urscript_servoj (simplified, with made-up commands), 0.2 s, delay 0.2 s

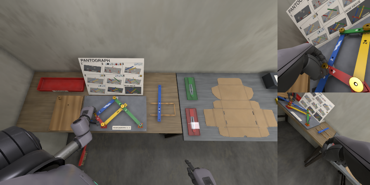R joints -38 27 131 41 -57 -34, 251 -270 166, 0 0 -100, 70 71 0, 0, tips 33 78 95, 26 110 121, 5 40 64, -11 37 59, -27 36 54. L joints -42 12 98 -33 -37 76, 192 394 47, 0 -1 -100, -73 -68 1, 16, tips 14 -30 124, 22 -62 125, 5 -62 125, -12 -43 56, -28 -40 51. Torso joints 623. Base. Head 35 68. Camera 207 33 939, 31 22 -93, 57 -82 0
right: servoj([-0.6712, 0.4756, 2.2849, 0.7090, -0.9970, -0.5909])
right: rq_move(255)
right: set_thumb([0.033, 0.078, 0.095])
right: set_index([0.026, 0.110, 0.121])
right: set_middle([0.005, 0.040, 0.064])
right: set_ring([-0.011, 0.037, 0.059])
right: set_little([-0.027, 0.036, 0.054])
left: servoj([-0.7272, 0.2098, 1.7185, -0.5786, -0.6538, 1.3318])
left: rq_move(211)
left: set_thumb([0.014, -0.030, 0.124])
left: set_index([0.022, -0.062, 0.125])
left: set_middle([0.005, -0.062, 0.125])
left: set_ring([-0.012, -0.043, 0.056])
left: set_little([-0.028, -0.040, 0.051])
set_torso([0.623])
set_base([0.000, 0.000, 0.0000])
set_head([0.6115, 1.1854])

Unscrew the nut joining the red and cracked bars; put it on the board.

right: servoj([-0.6712, 0.4756, 2.2848, 0.7102, -0.9971, -0.5911])
right: set_thumb([0.033, 0.078, 0.094])
right: set_middle([0.005, 0.040, 0.065])
left: servoj([-0.5165, 0.0535, 1.6757, -0.6219, -1.2845, 1.8792])
left: rq_move(250)
left: set_thumb([0.020, -0.066, 0.107])
left: set_index([0.021, -0.043, 0.118])
left: set_middle([0.005, -0.042, 0.115])
set_base([0.000, 0.000, 0.0001])
